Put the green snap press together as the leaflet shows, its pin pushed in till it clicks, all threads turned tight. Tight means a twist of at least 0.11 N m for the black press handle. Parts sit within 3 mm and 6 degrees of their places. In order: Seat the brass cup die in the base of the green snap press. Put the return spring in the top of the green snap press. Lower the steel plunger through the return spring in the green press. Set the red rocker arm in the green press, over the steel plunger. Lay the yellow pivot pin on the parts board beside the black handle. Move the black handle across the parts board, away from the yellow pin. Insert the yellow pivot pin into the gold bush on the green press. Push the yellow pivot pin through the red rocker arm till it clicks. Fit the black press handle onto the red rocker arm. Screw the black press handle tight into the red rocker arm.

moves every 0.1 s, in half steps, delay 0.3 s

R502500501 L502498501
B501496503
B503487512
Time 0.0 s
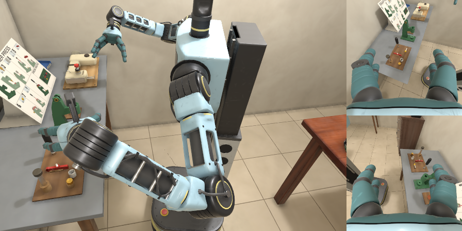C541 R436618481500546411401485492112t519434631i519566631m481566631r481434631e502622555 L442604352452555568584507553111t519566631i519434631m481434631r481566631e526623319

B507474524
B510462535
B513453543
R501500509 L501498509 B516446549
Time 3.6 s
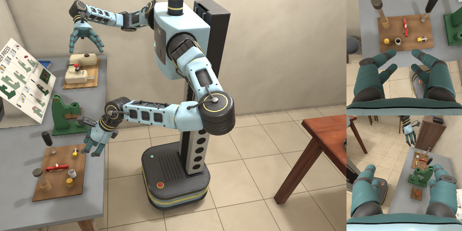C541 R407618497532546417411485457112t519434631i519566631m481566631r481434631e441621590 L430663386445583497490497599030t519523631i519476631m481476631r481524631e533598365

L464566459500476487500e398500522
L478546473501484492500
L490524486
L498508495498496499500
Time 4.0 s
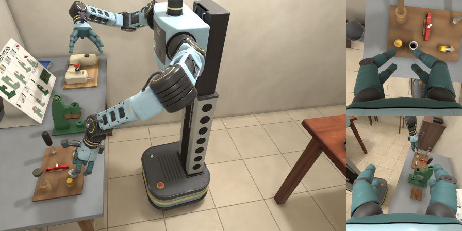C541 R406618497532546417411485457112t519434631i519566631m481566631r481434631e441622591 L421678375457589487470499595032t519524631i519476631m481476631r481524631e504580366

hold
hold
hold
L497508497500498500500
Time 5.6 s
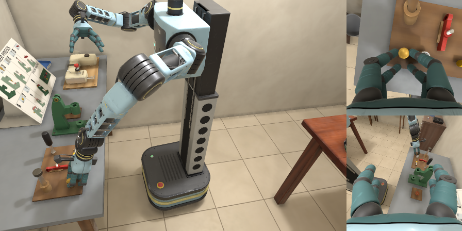C541 R407618497532546417411485457112t519434631i519566631m481566631r481434631e441621591 L416689371460590485464500593018t519516631i519482631m481486630r481514630e483578374

Lt500480491i500529484m500517490r500483490
hold
L504498501
hold
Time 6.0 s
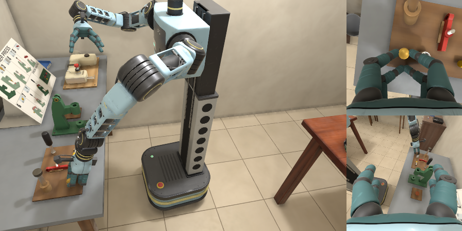C541 R406618497532546417411485457112t519434631i519566631m481566631r481434631e441621591 L416690370460590485464500593015t519515630i519484630m481495626r481505626e483578374

hold
L504498501
hold
hold
L504488501
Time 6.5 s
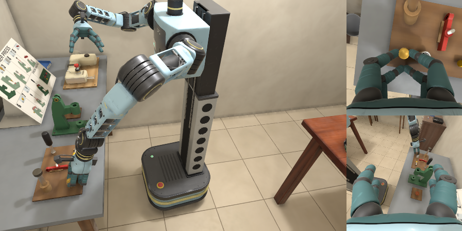C541 R406618497532546417411485457112t519434631i519566631m481566631r481434631e441621591 L416690370460590485464500593015t519515630i519484630m481495626r481505626e484578374

L504478500e507490498
L503460499e519482494
L504446500e534476489
L509434504e546474485
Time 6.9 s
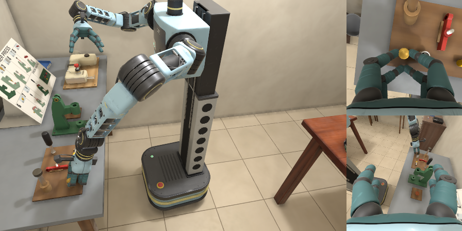C541 R406618497532546417411485457112t519434631i519566631m481566631r481434631e441621591 L416689371460590485464500593015t519515630i519484630m481495626r481505626e484578374

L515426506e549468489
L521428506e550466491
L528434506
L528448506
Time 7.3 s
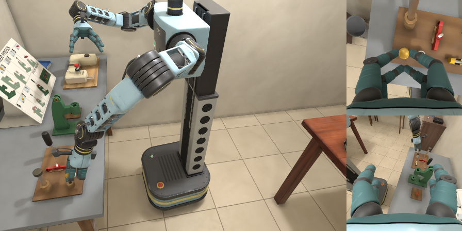C541 R406618497532546417411485457112t519434631i519566631m481566631r481434631e441621591 L417679371460590485464500593015t519515630i519484630m481495626r481505626e490574372

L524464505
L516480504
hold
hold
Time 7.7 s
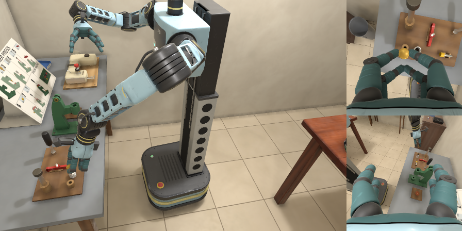C541 R407618497532546417411485457112t519434631i519566631m481566631r481434631e441621591 L421668371459590485464499593015t519515630i519484630m481495626r481505626e499568370

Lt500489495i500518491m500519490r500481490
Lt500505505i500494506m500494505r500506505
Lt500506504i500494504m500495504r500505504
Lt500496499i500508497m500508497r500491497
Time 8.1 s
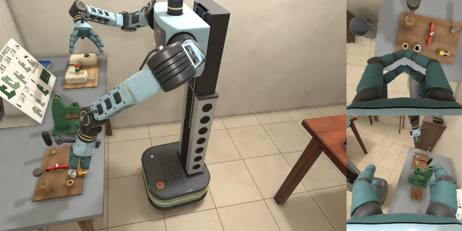C541 R406618497532546417411485457112t519434631i519566631m481566631r481434631e441621591 L422667372460590485464500593000t519506626i519495626m481495626r481505626e502567370

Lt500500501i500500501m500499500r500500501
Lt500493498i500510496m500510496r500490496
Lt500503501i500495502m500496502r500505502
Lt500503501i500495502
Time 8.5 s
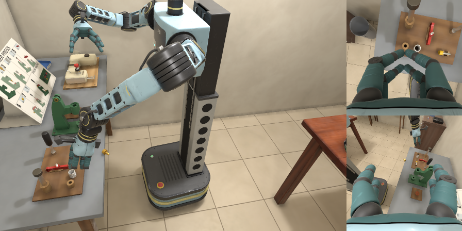C541 R406618497532546417411485457112t519434631i519566631m481566631r481434631e441621591 L422667372460590485464500593000t519508629i519495628m481493629r481506629e502567370

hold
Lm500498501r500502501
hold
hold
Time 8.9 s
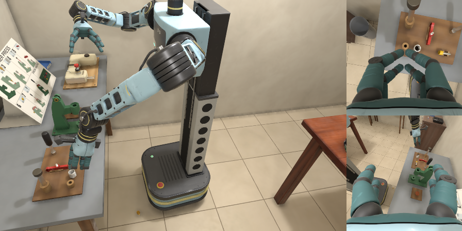C541 R406618497532546417411485457112t519434631i519566631m481566631r481434631e441621591 L422667372460590485464500593002t519510631i519491630m481490630r481509630e502567370

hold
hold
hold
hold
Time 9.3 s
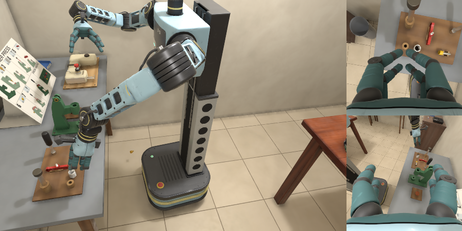C541 R406618497532546417411485457112t519434631i519566631m481566631r481434631e441621591 L422667372460590485464500593004t519510631i519490631m481489631r481511631e502567370

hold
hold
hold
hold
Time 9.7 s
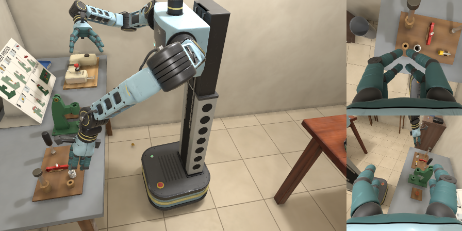C541 R406618497532546417411485457112t519434631i519566631m481566631r481434631e441621591 L422667372460590485464500593004t519510631i519490631m481489631r481511631e502567370

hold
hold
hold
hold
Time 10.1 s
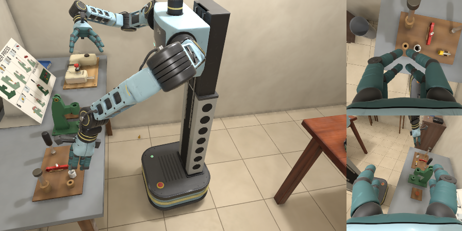C541 R406618497532546417411485457112t519434631i519566631m481566631r481434631e441621591 L422667372460590485464500593004t519510631i519490631m481489631r481511631e502567370

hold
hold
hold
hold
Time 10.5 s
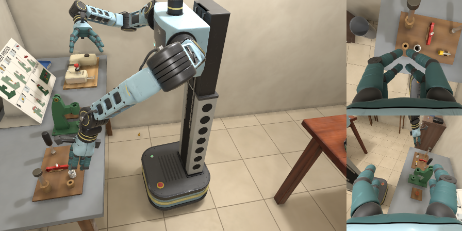C541 R406618497532546417411485457112t519434631i519566631m481566631r481434631e441621591 L422667372460590485464500593004t519510631i519490631m481489631r481511631e502567370

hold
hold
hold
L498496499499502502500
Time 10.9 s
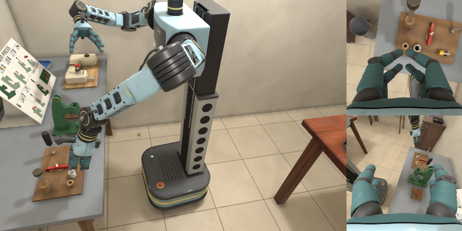C541 R406618497532546417411485457112t519434631i519566631m481566631r481434631e441621591 L422667372460590485464500593004t519510631i519490631m481489631r481511631e502567370

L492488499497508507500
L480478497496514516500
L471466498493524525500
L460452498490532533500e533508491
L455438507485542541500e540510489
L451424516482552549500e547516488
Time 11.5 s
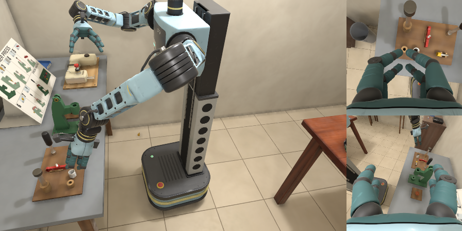C541 R406618497532546417411485457112t519434631i519566631m481566631r481434631e441621591 L420665371454588486469499595004t519510631i519490631m481489631r481511631e503567370

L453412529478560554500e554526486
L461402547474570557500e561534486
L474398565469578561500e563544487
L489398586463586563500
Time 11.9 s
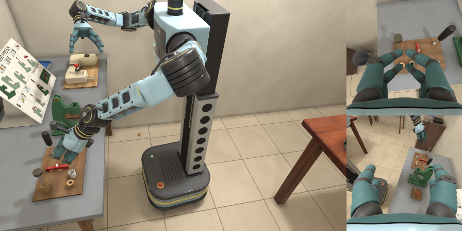C541 R406618497532546417411485457112t519434631i519566631m481566631r481434631e441621591 L411653373431572494495504600004t519510631i519490631m481489631r481511631e510569368

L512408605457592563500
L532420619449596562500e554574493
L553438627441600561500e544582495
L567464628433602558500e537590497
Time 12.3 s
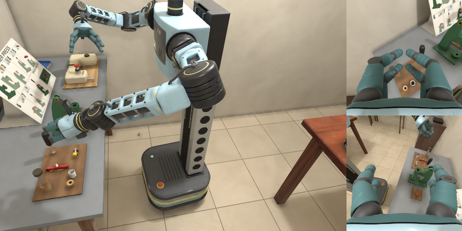C541 R406618497532546417411485457112t519434631i519566631m481566631r481434631e441622591 L406635385413545521536528589004t519510631i519490631m481489631r481511631e521575365

L579494619426600554500e527594502
L583522604418596548500e511598506
L576542582410590545500e501596509
L562558557405582541500e482596513
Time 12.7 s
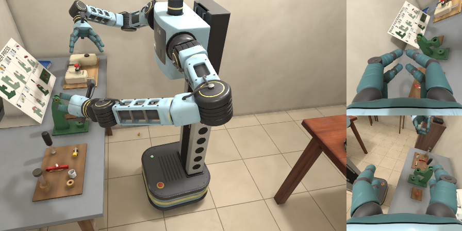C541 R407618497532546417411485457112t519434631i519566631m481566631r481434631e441621591 L414625408424529558558571541004t519511631i519490631m481489631r481511631e529588364

L544566531403572536500e471592515
L521566506403560532500e459586517
L499556485404548528500e452578518
L482538468405534526500e445568520
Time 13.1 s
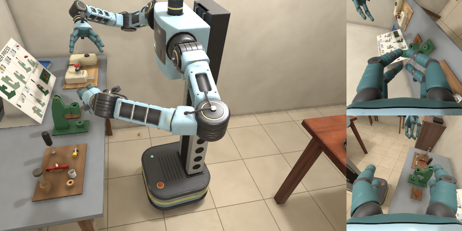C541 R407618497532546417411485457112t519434631i519566631m481566631r481434631e441621590 L427633422449548572538587469004t519511631i519490631m481489631r481511631e530604366

L469520456410524524500e441558521
L463502450417514522500e441548521
L461488449426506519500e444540519
L464476452438498517500e448532519
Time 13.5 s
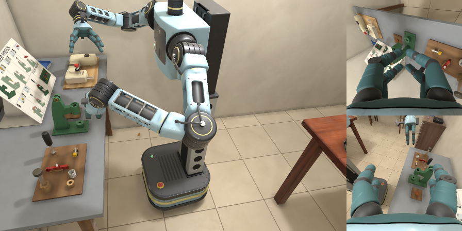C541 R406618497532546417411485457112t519434631i519566631m481566631r481434631e441621591 L427643419456575549508558419004t519511631i519490631m481489631r481511631e523618369

L471470459448494514500e453524517
L477468466459494512500e460518515
L484472475469494510500e468512511
L489478483478494507500e476508508
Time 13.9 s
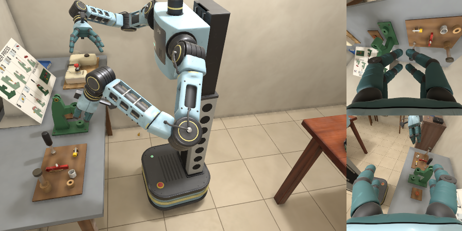C541 R406618497532546417411485457112t519434631i519566631m481566631r481434631e441621591 L420642409448584517500519402004t519511631i519490631m481489631r481511631e514626372

L495488490e488506504
L500494496495498502500
hold
hold
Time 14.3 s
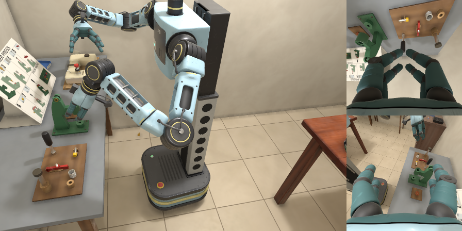C541 R406618497532546417411485457112t519434631i519566631m481566631r481434631e441621591 L416637405444583499503501400004t519511631i519490631m481489631r481511631e508628374

hold
B500500499
B500500495
B499500489
B498499483
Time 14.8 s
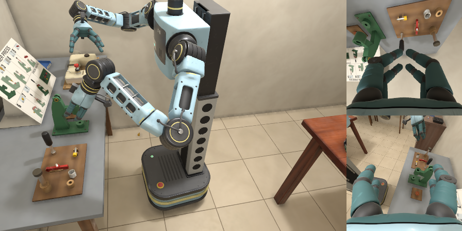C541 R406618497532546417411485457112t519434631i519566631m481566631r481434631e441621591 L416637404443582498503500400004t519511631i519490631m481489631r481511631e507628375

B498499477
B498499472
B497499467
B497499461
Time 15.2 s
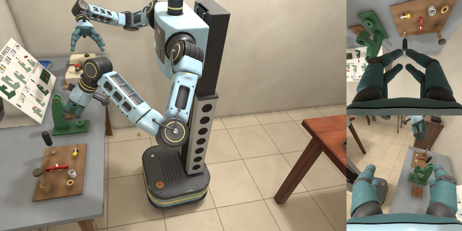C541 R407618502529546416409485460112t519434631i519566631m481566631r481434631e445621593 L413637408443582501499500400004t519511631i519490631m481489631r481511631e504628375

B497498456
B496498451
B495498447
B495498443
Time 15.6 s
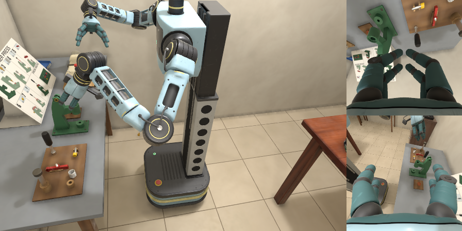C541 R410618515519546413406485471112t519434631i519566631m481566631r481434631e456621601 L406637421443582507488500401004t519511631i519490631m481489631r481511631e493628378

B495498439
B494498434
B494498431
B494498428
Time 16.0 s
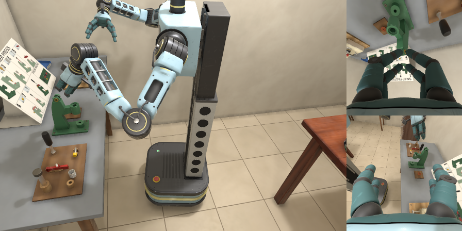C541 R417618534505546411402485487112t519434631i519566631m481566631r481434631e476621611 L397637443445582516472500404004t519511631i519490631m481489631r481511631e477628385

B494498425
B494498422
B493497420
B493497419
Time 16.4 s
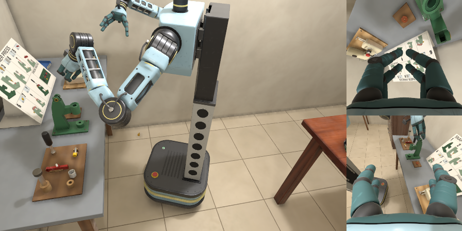C541 R430618556485546412402485508112t519434631i519566631m481566631r481434631e503621618 L391637471450582528452500412004t519511631i519490631m481489631r481511631e457628397

B493497418
B493498417
B493498416
B493498415
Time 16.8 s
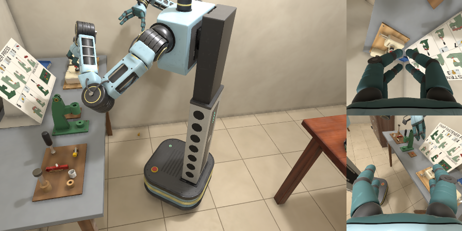C541 R451618578464546419407485532112t519434631i519566631m481566631r481434631e537621620 L392637505458582539432500427004t519511631i519490631m481489631r481511631e438628417

B493497416
B493497417
B493497418
B493498419
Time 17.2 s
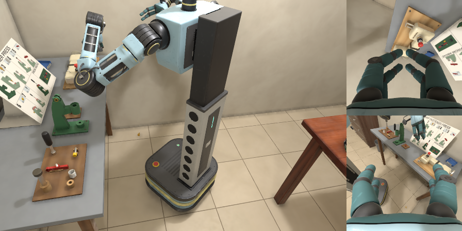C541 R477618594445546431418485555112t519434631i519566631m481566631r481434631e571621612 L402637539470582548415500447004t519511631i519490631m481489631r481511631e423628441

B493498421
B493498423
B494497425
B494497428
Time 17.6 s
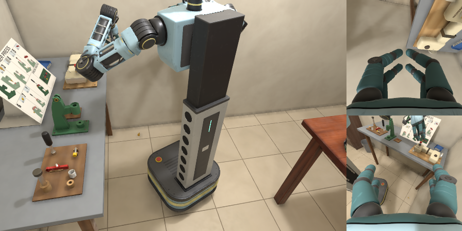C541 R506618603429546447435485574112t519434631i519566631m481566631r481434631e602621597 L420637568483582554405500470004t519511631i519490631m481489631r481511631e416628469

B494498432
B495498436
B495498440
B495498443
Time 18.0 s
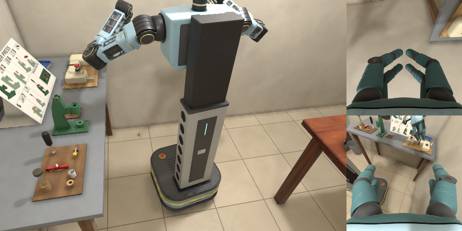C541 R534618604419546464453485587112t519434631i519566631m481566631r481434631e626621576 L441637590496582557400500492004t519511631i519490631m481489631r481511631e416628495

B496499448
B496499453
B496499457
B497498462
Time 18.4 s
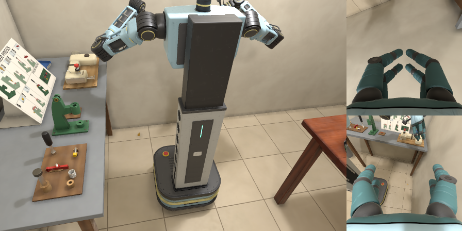C541 R556618600414546480470485594112t519434631i519566631m481566631r481434631e642621555 L462637603506582557401500511004t519511631i519490631m481489631r481511631e419628515

B498499468
B498499474
B498499479
B499499484
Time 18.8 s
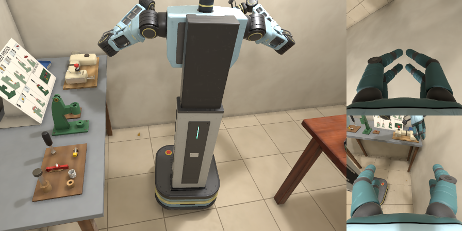C541 R570618595412546491482485597112t519434631i519566631m481566631r481434631e650621539 L478637610513582556403500523004t519511631i519490631m481489631r481511631e425628529

B499500490
hold
hold
hold
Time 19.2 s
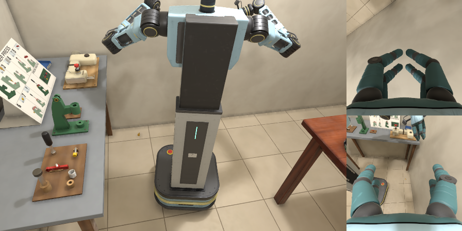C541 R577618593411546496488485598112t519434631i519566631m481566631r481434631e654621531 L485637613517582555404500529004t519511631i519490631m481489631r481511631e428628536

hold
hold
Le510512502
Le531536503
Le552556504
